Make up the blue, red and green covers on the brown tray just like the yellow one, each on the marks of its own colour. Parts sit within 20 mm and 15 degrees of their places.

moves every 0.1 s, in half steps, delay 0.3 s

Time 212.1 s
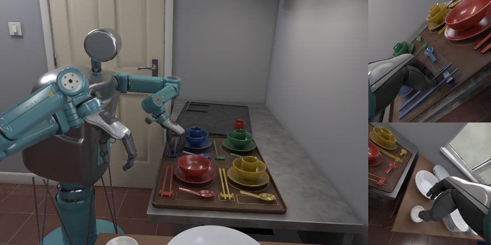C520 R461589415500600500594500465048t515515624i521578626m504578625e381581402 L495635533500600495400500504000t515460624i521445625m505445625e485582608

L502500500t500495499i500504499m500502500
Lt501500500i500501500m500501500
Lt500501500i500499500m500499500
L502496500t500501500i500498500m500498500
L502468502t500501500i500497500m500497500
L501436504t500499500i500501500m500501500
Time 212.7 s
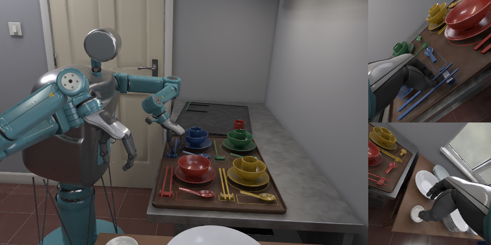C520 R461589415500600500594500465048t515515624i521578626m504578625e381581402 L495635533500600495400500504002t515462625i521445626m505445626e485582608

L500412518t500503500i500496500m500496500
L501406538502502500500t500504500i500497500e489442537
L506420565e477450568
L508442590502502500500e463472596
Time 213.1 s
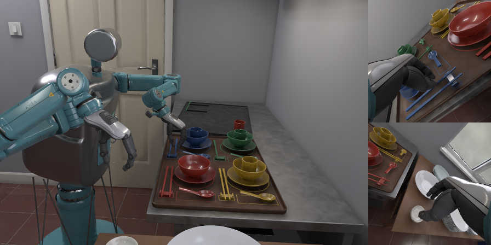C520 R461589415500600500594500465048t515515624i521578626m504578625e381581402 L495626534500600495400500504005t515463625i521443626m504443626e485579609

L508468606e449492610
L508488612502502500500e435502615
L510498612e421508615
L507500614
